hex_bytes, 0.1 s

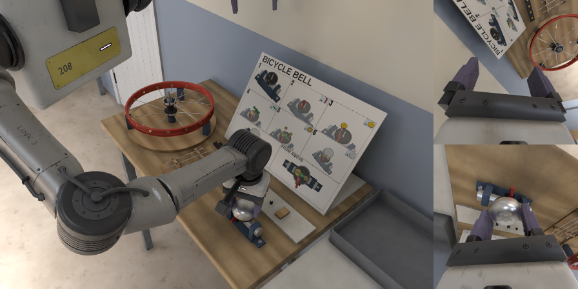R 61 632 516, 0 100 0, -93 0 38, 55. L 99 300 922, 10 99 -14, -99 12 12, 94. Base. Camera 1539, -1 65 76, 100 1 0

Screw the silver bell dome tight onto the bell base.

8037FF7D9800800800760800800800800800800000800800800
